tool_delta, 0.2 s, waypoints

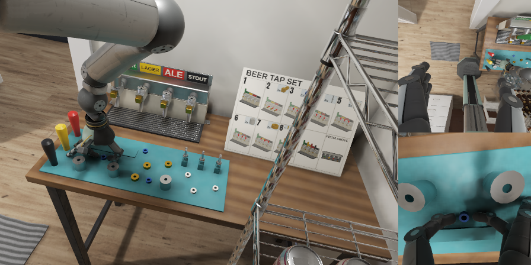R -233 671 592, 1 100 -1, -98 1 17, 28, tips 0 -24 129, 23 103 129, 0 21 130, -23 103 129. L -573 128 759, 0 100 0, 98 0 -17, 126, tips 0 76 145, 23 -74 147, 0 -74 147, -23 -74 147. Base. Camera 671, 8 66 75, 99 -12 0

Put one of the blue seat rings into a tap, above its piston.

R500500503500500500495t500502499i500498502m500495499r500498502 L501500500500500500500 B500500500
